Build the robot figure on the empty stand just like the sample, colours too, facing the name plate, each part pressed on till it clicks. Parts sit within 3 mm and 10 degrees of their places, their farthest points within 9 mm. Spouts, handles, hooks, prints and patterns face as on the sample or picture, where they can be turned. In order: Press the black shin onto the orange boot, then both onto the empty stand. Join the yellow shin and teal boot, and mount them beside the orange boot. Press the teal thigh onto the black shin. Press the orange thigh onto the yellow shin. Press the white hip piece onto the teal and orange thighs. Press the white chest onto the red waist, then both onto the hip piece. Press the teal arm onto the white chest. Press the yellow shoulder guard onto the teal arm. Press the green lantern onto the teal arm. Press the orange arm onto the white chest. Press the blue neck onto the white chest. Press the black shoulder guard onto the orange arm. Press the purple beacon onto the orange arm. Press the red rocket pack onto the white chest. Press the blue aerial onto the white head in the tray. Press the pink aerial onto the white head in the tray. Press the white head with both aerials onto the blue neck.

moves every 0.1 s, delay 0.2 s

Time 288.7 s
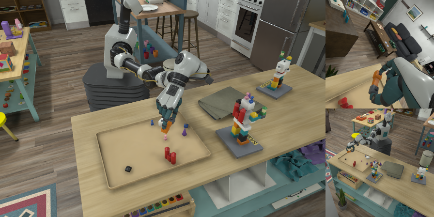C538 R507630410487599493453488413040t515511624i515586626m507545563r490543556l478542551e491629492

hold
R498499501
hold
hold
hold
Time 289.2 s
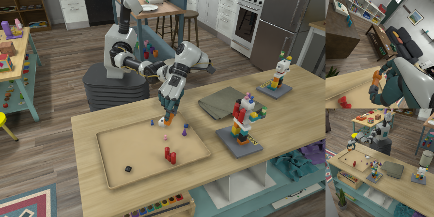C538 R508626412488599492454487412040t515511624i515586626m507545563r490543556l478542551e492628493

R498493502e498493500
R497484502e496482501
R496474502e494470503
R497470502500500499500e494463504
R499472502e494464504
R500475502e494466504
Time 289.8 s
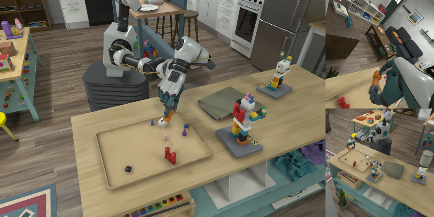C538 R507619412488599492454488412040t515511624i515586626m507545563r490543556l478542551e490618494

R500477502e494468503
R500478501e494468503
R500483502499500501500e495474502
R500491502e496484501
hold
